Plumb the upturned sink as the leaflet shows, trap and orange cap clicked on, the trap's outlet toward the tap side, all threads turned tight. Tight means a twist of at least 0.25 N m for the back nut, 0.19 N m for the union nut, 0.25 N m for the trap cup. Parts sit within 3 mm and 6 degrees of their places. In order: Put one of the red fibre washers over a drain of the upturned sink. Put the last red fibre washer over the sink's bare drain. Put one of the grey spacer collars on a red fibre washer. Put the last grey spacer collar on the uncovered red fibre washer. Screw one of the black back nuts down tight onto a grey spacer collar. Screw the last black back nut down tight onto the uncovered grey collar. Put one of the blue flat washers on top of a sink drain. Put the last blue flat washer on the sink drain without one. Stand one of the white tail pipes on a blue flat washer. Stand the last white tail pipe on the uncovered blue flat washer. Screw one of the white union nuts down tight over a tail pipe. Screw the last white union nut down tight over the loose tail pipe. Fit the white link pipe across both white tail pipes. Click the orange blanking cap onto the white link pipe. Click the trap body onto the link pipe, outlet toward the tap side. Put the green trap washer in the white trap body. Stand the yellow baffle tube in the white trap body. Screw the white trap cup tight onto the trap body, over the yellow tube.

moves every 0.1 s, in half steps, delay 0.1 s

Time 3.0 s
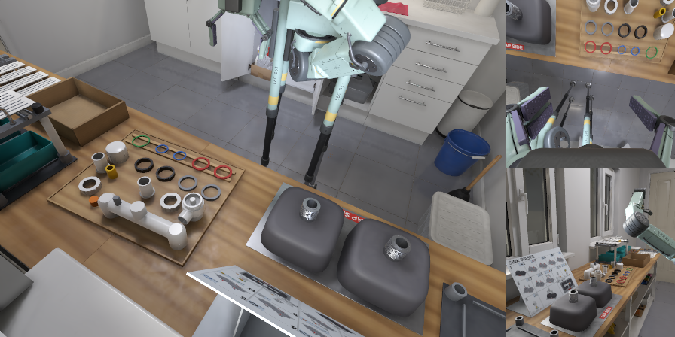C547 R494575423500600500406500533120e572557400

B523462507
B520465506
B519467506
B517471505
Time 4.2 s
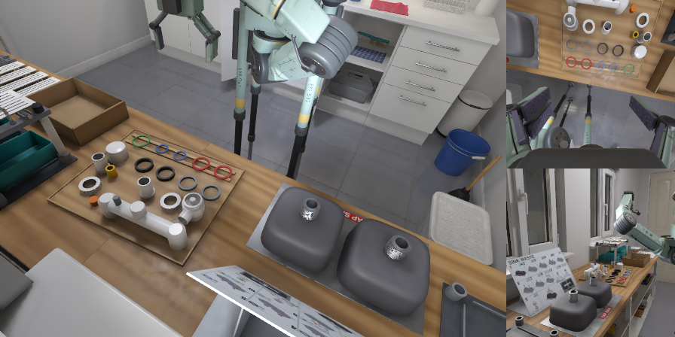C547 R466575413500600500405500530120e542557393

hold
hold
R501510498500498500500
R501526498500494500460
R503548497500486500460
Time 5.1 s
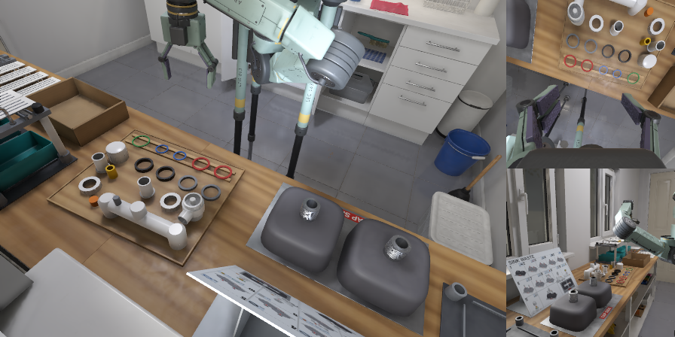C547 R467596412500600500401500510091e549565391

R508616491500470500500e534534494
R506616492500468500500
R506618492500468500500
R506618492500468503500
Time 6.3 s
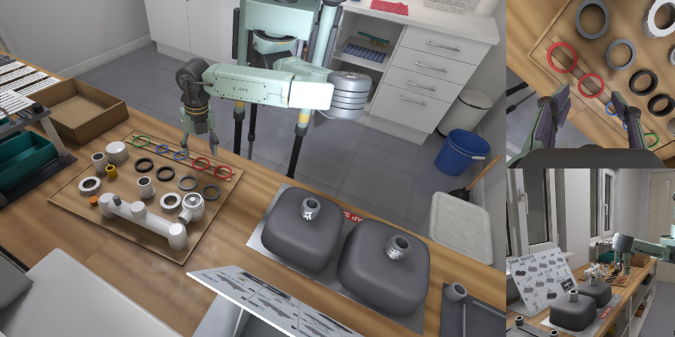C547 R470648408500600500407500463069e558581388

hold
hold
R500508497500494500500
R500520497501490498500
R500532497501492498500
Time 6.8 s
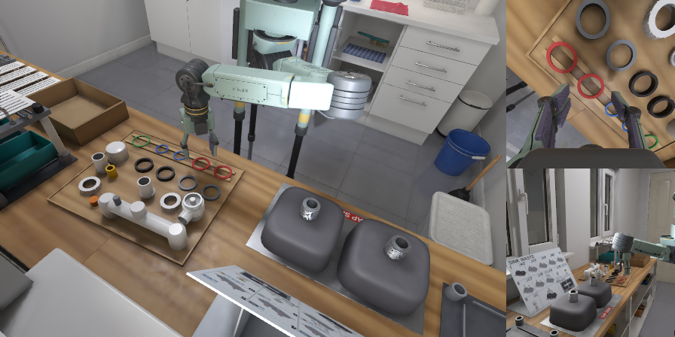C547 R470649408500600500408500461069e558581387

R500538497
R500534500
R500522500
R500516500
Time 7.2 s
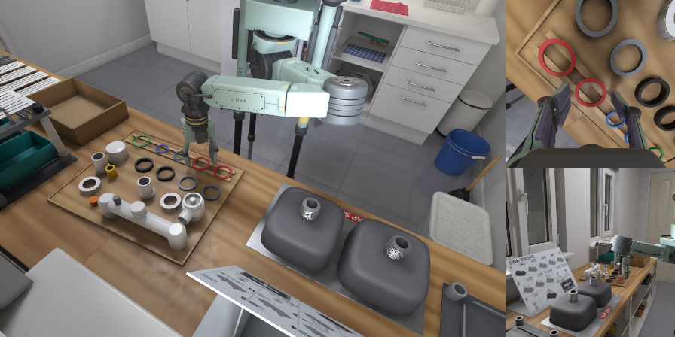C547 R470656408501600500409501459069e557584386

R500512500
hold
R500502500
hold
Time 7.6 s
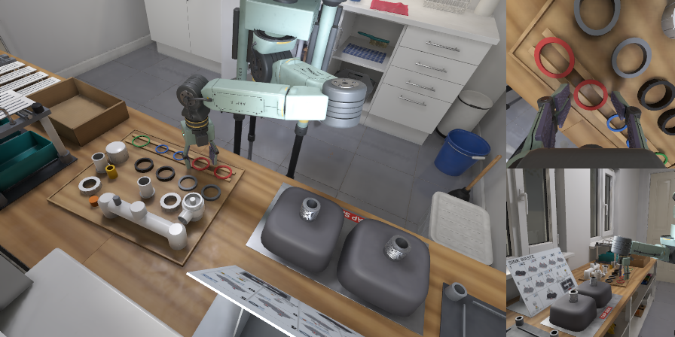C547 R470658408500600500409501459069e557585386

hold
R500502500
R500504500
hold
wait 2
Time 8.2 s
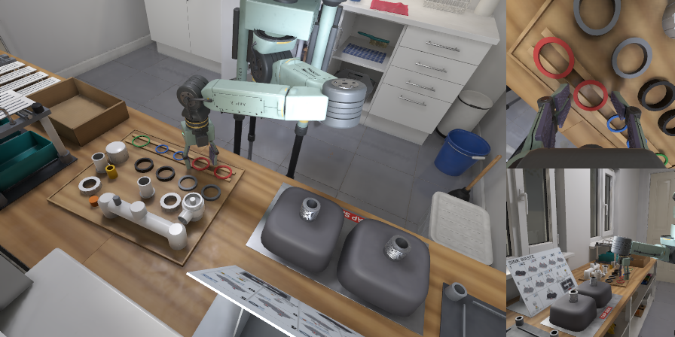C547 R470658408500600500409500459069e557585386

R500504500
R500506500
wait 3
R501502498
R501498498500500500490
R501498498500500500484
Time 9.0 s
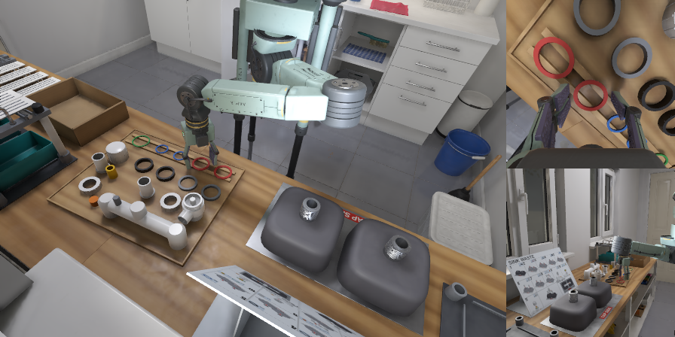C547 R470658408500600500409500459069e557585386

hold
hold
hold
R500502500
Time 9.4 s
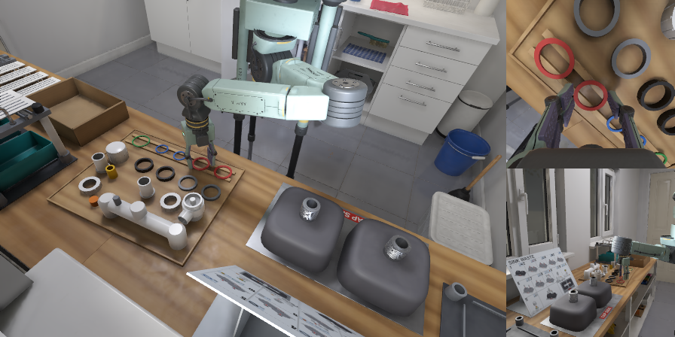C547 R470658408500600500409500459056e557585386

hold
hold
R500488500
R503472497
R516448487
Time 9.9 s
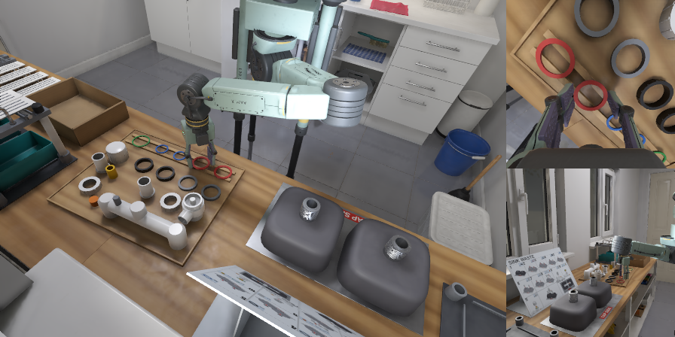C547 R470655407500600500409500459056e558584387

R532430475
R554422454
R576424438
R588434430
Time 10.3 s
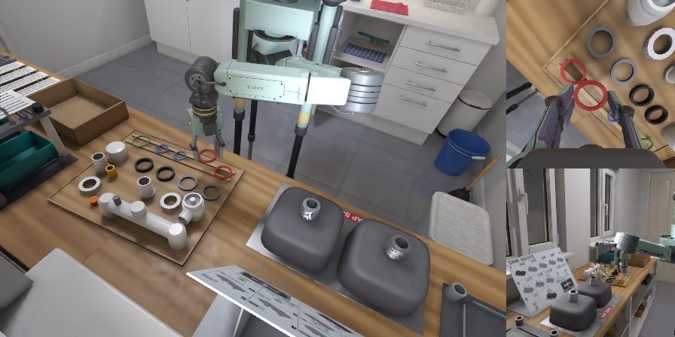C547 R479642400500600500409500459056e566580392

R591444427
R594450423
R596456421
R600458419
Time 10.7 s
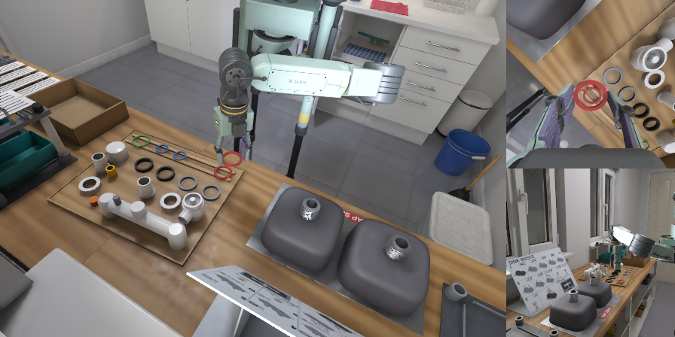C547 R501628382500600500409500459056e587581407

R599464421e538486551
R601470418e530470551
R601474418e523484538
R598484418e517506520
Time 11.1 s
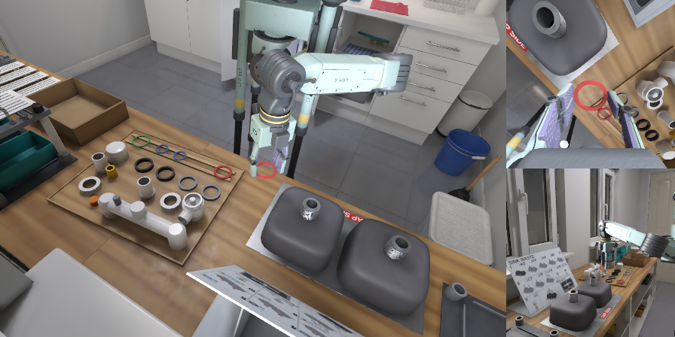C547 R522621366500600501409500459056e594579417

R598496418e512508513
R588510428e507486516
R576518438e502484513
R553520456
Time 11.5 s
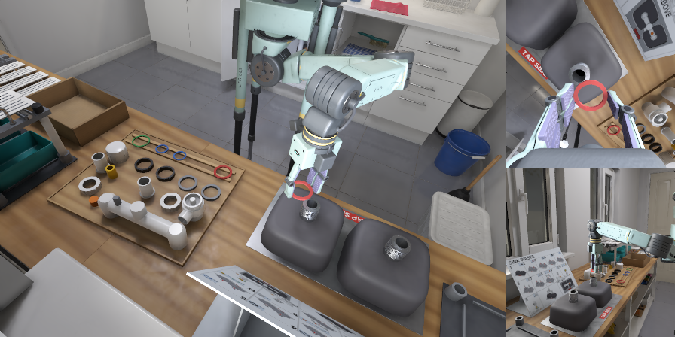C547 R541622350500600501409500459056e596578420

R529518472
R512510486
R504504495
hold
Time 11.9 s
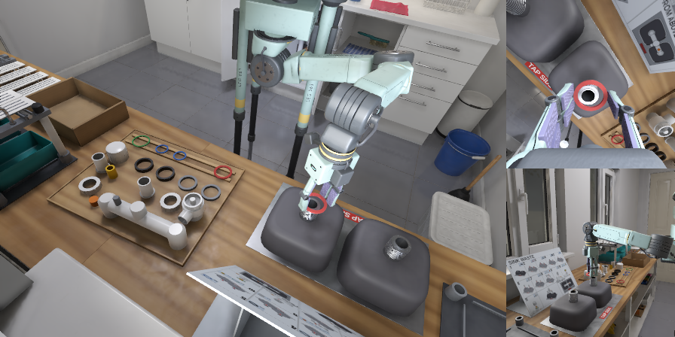C547 R545624347500600500409500459056e596579420

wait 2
R500500506
R501500511
R500500513500498500500
R500500513
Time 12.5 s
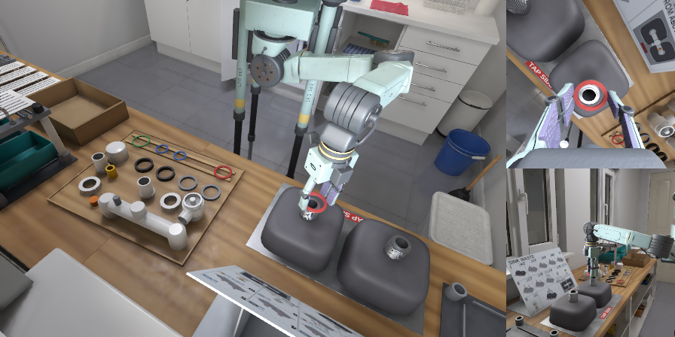C547 R545625348500600500409500459056e596579420

hold
R500500503
hold
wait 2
R500510500
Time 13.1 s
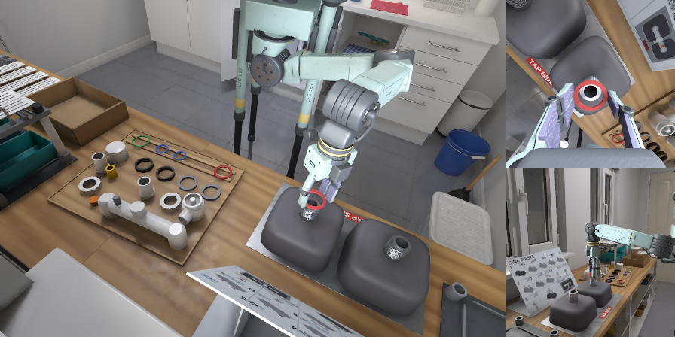C547 R545625350500600500409500458056e597579422

R499520502
R499522502
R500518500
R500516500
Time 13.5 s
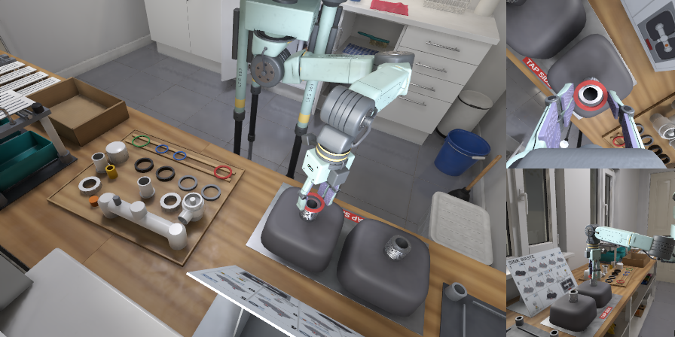C547 R545628350500600500409500458056e597581422

R500512500
R500506500
hold
hold
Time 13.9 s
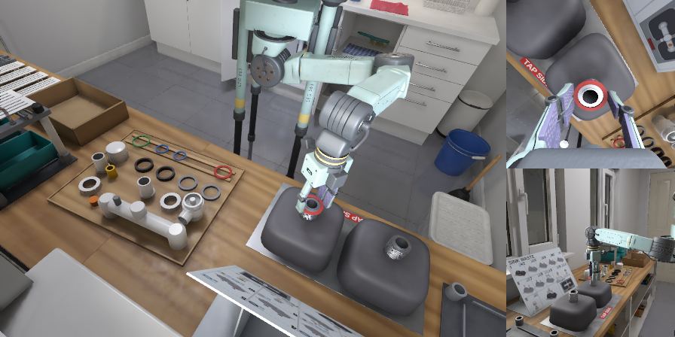C547 R545630350500600500409500458056e598582422

hold
R500512500
R500524500
R500536500
R500538500
R500532500
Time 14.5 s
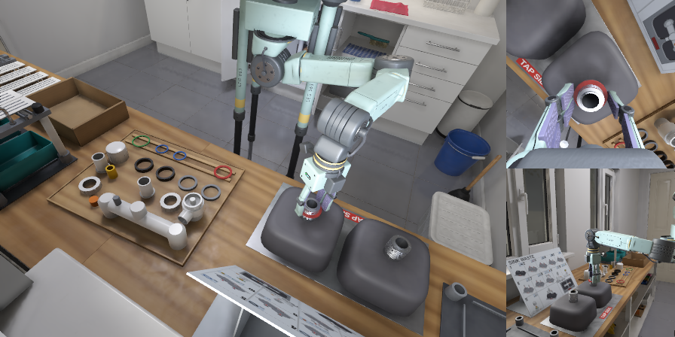C547 R545636350500600500409500458056e599585421

R500522500
R500514500
R500512500
hold
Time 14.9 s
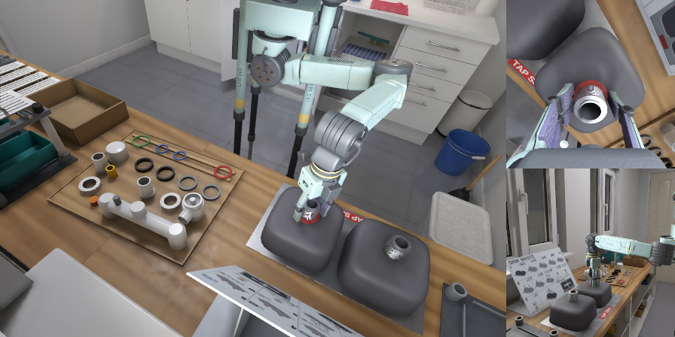C547 R545640350500600500409500458056e599587421

hold
hold
R500502500500500500512
hold
hold
